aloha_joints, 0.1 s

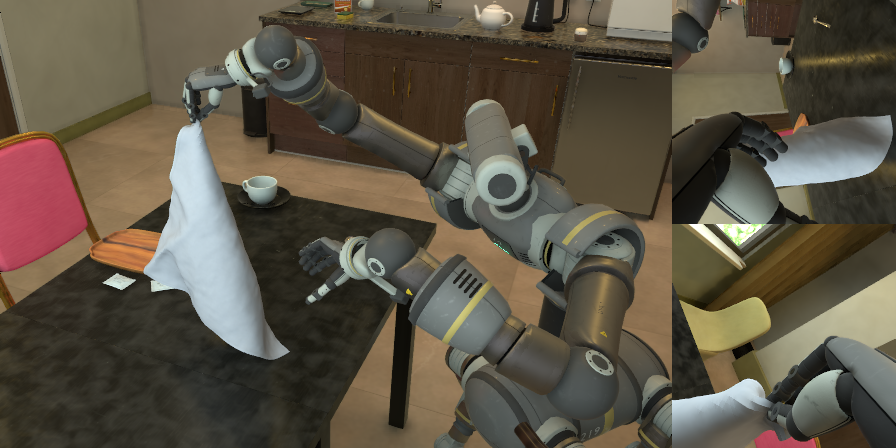R joints 162 32 -75 69 48 -99 36, 830 -268 485, 24 -35 -91, 90 -28 34, 0, tips 12 33 103, 18 41 105, 3 38 105, -11 38 102, -23 40 92. L joints 132 45 -67 105 109 -54 -70, 729 30 272, 62 -35 -70, 42 90 -9, 65, tips 12 0 104, 18 -78 105, 3 -78 105, -10 -79 102, -23 -80 90. Torso joints 70. Camera 1082 841 865, -39 -79 -48, -90 43 1
[2.295, 0.784, -1.166, 1.832, 1.899, -0.937, -1.227, 0.81, 0.012, 0.000, 0.104, 0.018, -0.078, 0.105, 0.003, -0.078, 0.105, -0.010, -0.079, 0.102, -0.023, -0.080, 0.090, 2.832, 0.551, -1.313, 1.197, 0.840, -1.724, 0.634, 0.00, 0.012, 0.033, 0.103, 0.018, 0.041, 0.105, 0.003, 0.038, 0.105, -0.011, 0.038, 0.102, -0.023, 0.040, 0.092, 0.070]

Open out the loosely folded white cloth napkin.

[2.295, 0.784, -1.166, 1.833, 1.899, -0.937, -1.226, 0.82, 0.013, 0.000, 0.104, 0.018, -0.078, 0.105, 0.003, -0.079, 0.105, -0.010, -0.079, 0.102, -0.023, -0.080, 0.090, 2.836, 0.552, -1.306, 1.195, 0.848, -1.718, 0.618, 0.00, 0.017, 0.059, 0.089, 0.016, 0.023, 0.096, 0.005, 0.029, 0.100, -0.011, 0.039, 0.102, -0.023, 0.040, 0.092, 0.070]
